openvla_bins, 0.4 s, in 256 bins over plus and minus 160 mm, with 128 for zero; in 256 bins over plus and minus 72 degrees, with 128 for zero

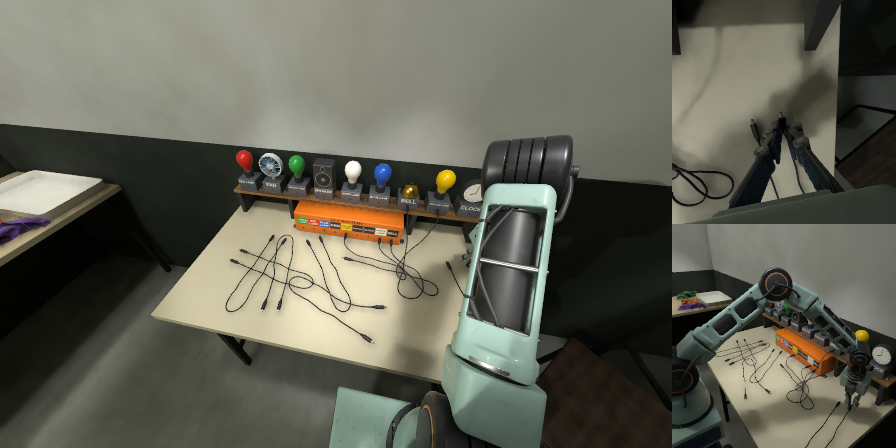R 477 131 811, -1 60 80, 100 -3 3, 10. Base. Camera 1512, 0 -73 -68

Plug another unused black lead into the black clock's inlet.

127 56 95 128 138 138 0 128 128 128
